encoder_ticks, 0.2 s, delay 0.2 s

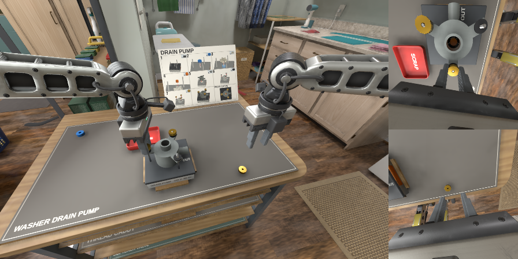R joints 108 61 -109 117 -84 83 -130, 389 -253 142, 0 0 -100, 8 -100 0, 36. L joints 106 24 -111 96 -77 74 149, 444 75 126, 0 0 -100, -99 15 0, 23. Torso joints 366. Base. Camera 122 -15 466, 73 -13 -67, -18 -98 0
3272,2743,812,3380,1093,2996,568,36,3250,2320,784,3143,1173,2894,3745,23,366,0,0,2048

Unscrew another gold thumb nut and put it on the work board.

3272,2743,812,3380,1093,2996,568,36,3240,2323,797,3143,1164,2903,3589,38,366,0,0,2048
